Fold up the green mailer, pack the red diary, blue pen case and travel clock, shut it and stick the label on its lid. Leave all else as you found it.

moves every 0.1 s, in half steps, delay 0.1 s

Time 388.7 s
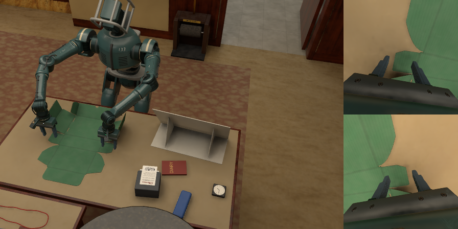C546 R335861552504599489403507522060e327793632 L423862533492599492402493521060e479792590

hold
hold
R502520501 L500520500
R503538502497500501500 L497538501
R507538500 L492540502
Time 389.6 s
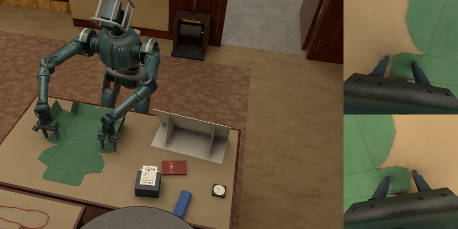C546 R337868552503599488403506522061e327797631 L422868533492599490402494520061e477795590

R520504494 L475504506e484498500
R515492495 L481492505
R514476497 L485476505
R518462497 L482462506
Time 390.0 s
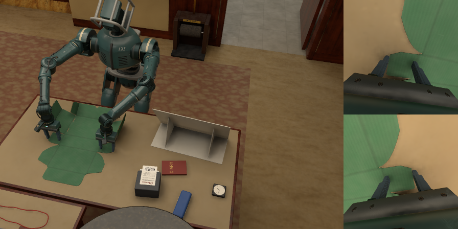C546 R339867551503599489403505523061e329796630 L420868533493599491402495520062e475794590

R524456496 L477458507
R529460494 L471460508
R533464492 L466462510
R538470491e518478494 L462468509
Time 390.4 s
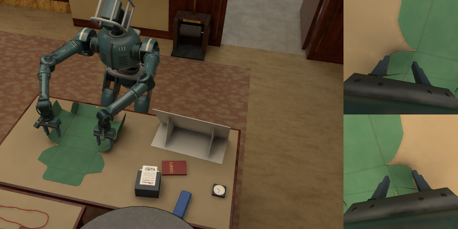C546 R341859551502599488403505523062e329792630 L418860534493599491402495520062e474790590

R536480491499500495497 L466480510502500504497
R508502498500500493500 L493502503503500507500
R478522505499500490497 L521522496504500509500
R459532510499500490500 L539532493504500509500
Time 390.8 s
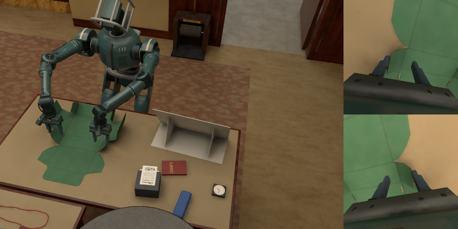C546 R345853550504599488403506523059e331789630 L414854535492599491402494521059e472789591

R459528510498498492500 L542526493502500508500
R471514506 L529514494501500505500
R489504503499500497500
hold
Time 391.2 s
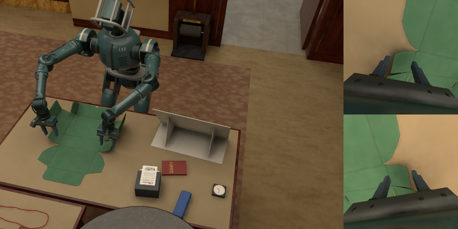C546 R338859552509599487403511522058e326793633 L422860533486599492403488520059e480791590

hold
hold
hold
R503520499497502486497 L500522500502500515497e520514498
R507536497493502473495 L496538502506500529494e534530498
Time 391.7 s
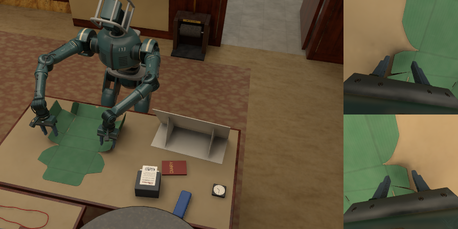C546 R337859552509599487403512522058e325793633 L422860533486599492403488521059e481791590

R512526496495500478500 L489530503504500524500
R519502495497500489492 L479504504503500511486
R525472494499500497500 L476472504499500502500
R529452492501500503500 L473452507499500497500
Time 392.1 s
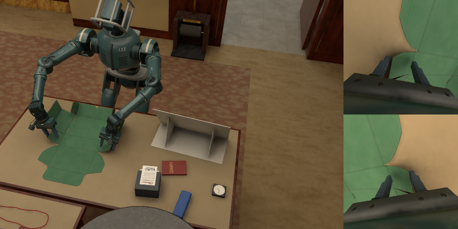C546 R340863551523596484406527522045e323798634 L419865534471596495406473520059e485796590

R540450489 L459450510
R548462490 L452462510501500498496
R557478488e526484485 L443476512
R560490485e532488482 L439488512
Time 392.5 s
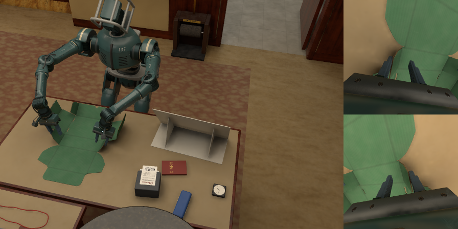C546 R348854549522596484406525522045e326793632 L411855535473596495406474520044e479791590

R559508487e532498482 L441506513499500502500
R555524487499500497500 L445522513
R546534490 L453534511501500503500
R537538492499500495500 L461538507501500505500
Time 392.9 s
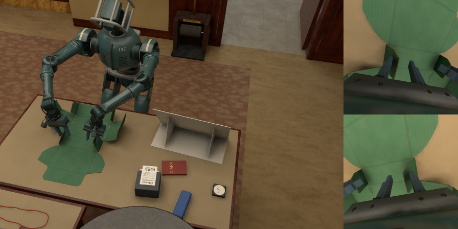C546 R361855546523596484406526522045e333793628 L398856538472596495406474520044e469792591

R527538493497500493500 L472538504501500505500
R519538495499500495500 L481536505500500504500
R511524497 L489524503
R500504500500500500500 L500504500500500500503
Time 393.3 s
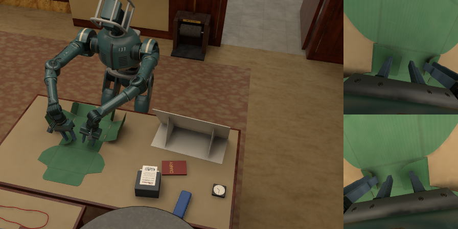C546 R367863545526595483407529522045e336798626 L392864539469595496406471520044e463798591

R481470505502500508500 L519472495499500490500
R457442509505500519500 L544446489498500480500
R441446513506500525500 L560448485496500476500
R431472517508500526505e495466504 L571472487495500474503
